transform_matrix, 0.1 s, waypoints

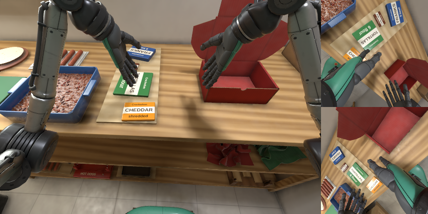R 508 -55 1070, 18 90 -39, 29 -42 -86, 49, tips 69 88 87, 34 146 93, 5 157 98, -23 147 95, -49 124 82. L 505 47 1072, 16 -91 -38, -30 -41 86, 47, tips 69 -88 87, 34 -146 93, 6 -154 101, -23 -148 93, -49 -124 82. Base. Head 3 43. Camera 137 7 1287, 64 3 -77, 4 -100 0
right matrix: 0.939 0.294 0.179 0.508 -0.040 -0.424 0.905 -0.055 0.342 -0.856 -0.386 1.070; gripper: 0.049; thumb: 0.069 0.088 0.087; index: 0.034 0.146 0.093; middle: 0.005 0.157 0.098; ring: -0.023 0.147 0.095; little: -0.049 0.124 0.082
left matrix: 0.940 -0.300 0.160 0.505 0.024 -0.409 -0.912 0.047 0.339 0.862 -0.377 1.072; gripper: 0.047; thumb: 0.069 -0.088 0.087; index: 0.034 -0.146 0.093; middle: 0.006 -0.154 0.101; ring: -0.023 -0.148 0.093; little: -0.049 -0.124 0.082
base: 0.000 0.000 0.000
head: 0.045 0.744

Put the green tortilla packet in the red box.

right matrix: 0.936 0.305 0.178 0.509 -0.034 -0.423 0.906 -0.058 0.351 -0.854 -0.385 1.069; thumb: 0.068 0.088 0.087; index: 0.034 0.146 0.094; ring: -0.023 0.148 0.094
left matrix: 0.942 -0.295 0.157 0.506 0.023 -0.410 -0.912 0.045 0.334 0.863 -0.380 1.071; gripper: 0.048; thumb: 0.068 -0.087 0.087; index: 0.035 -0.146 0.093; middle: 0.006 -0.157 0.097
base: -0.010 0.031 0.004
head: 0.043 0.736
